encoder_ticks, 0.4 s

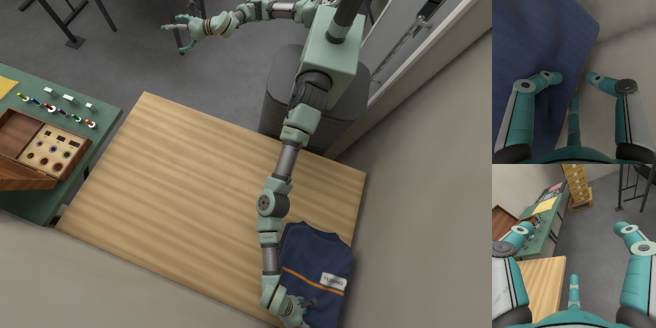R joints 65 21 -65 110 35 -98 -124, 660 -35 1074, 94 12 -31, -16 -64 -75, 130, tips 0 -73 147, 63 36 147, -63 37 147. L joints 14 65 120 37 -55 -75 -111, -163 900 886, -65 29 -71, -60 39 70, 42, tips 0 29 147, 25 -14 146, -25 -15 146. Torso joints 366. Base. Camera 144 711 1822, 6 -32 -94, -96 -29 4
2788,2284,1309,3301,2446,931,637,130,0,-73,147,63,36,147,-63,37,147,2213,2791,3410,2467,1424,1192,789,42,0,29,147,25,-14,146,-25,-15,146,366,0,0,2048

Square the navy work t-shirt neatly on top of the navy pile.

2788,2284,1309,3301,2446,931,637,130,0,-73,147,63,36,147,-63,37,147,2268,2791,3368,2536,1442,1160,741,53,0,34,147,29,-17,147,-30,-17,147,366,0,0,2048
